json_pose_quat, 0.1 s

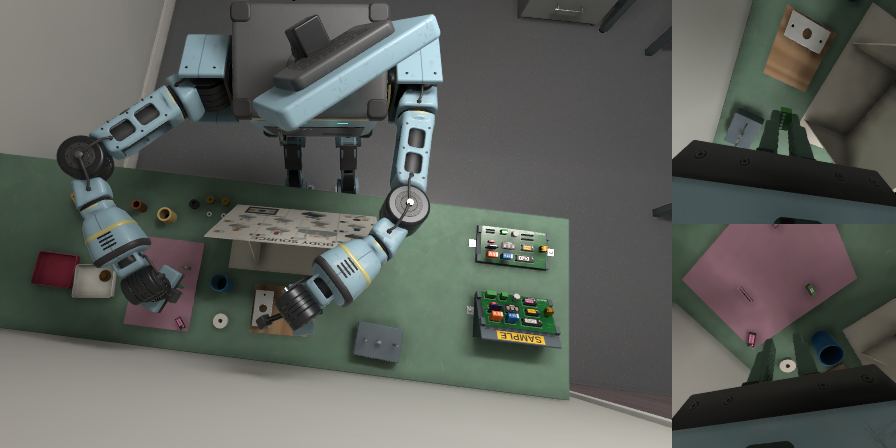R 529 -377 121, -1 -1 -100, -87 49 0, 26. L 581 -14 235, 0 0 -100, -99 -12 0, 13. Base. Camera 611 62 1302, -23 0 -97, -1 100 0
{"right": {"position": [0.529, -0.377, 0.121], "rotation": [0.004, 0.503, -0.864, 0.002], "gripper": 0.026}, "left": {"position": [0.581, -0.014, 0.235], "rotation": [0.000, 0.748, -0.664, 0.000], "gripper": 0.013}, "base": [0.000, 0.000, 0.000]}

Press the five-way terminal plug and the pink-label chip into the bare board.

{"right": {"position": [0.545, -0.380, 0.120], "rotation": [0.005, 0.457, -0.889, 0.002]}, "left": {"position": [0.580, -0.014, 0.235], "gripper": 0.000}}
